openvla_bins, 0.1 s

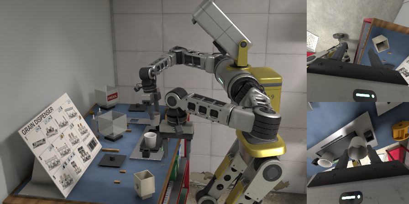R 7 63 1934, 18 94 27, 45 -33 83, 54. L 82 183 1369, 3 94 35, -98 -4 20, 66. Base. Camera 1628, -3 -94 -35

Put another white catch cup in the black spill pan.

129 134 120 128 128 128 102 128 128 128 128 128 128 152 128 128 128
